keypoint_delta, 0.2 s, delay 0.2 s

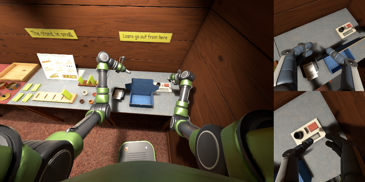R 353 694 575, 20 91 37, 88 0 -48, 31, tips 0 -25 146, 12 24 147, -12 24 147. L -87 556 582, 36 79 50, 80 1 -59, 35, tips 0 27 145, 12 -26 147, -12 -26 147. Base. Head -3 56. Camera 1685, 0 83 56, 100 0 0

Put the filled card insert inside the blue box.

R477581554464499502483499527t500500500i500500500m500500500 L500500500504500497497500503t500500500i500500500m500500500 B500500500
